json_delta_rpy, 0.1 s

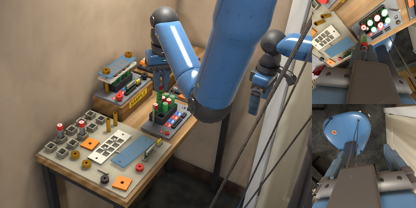R 151 -217 98, 0 0 -100, 0 -100 0, 94. L 408 -16 166, 1 0 -100, -65 -76 -1, 17. Base. Camera -169 864 876, 45 -67 -60, -82 -58 3

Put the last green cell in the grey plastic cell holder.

{"left": {"position": {"x": -0.7, "y": -1.2, "z": -5.7}, "rotation": {"roll": 0.0, "pitch": 0.1, "yaw": -0.2}, "grip": 0.14}}
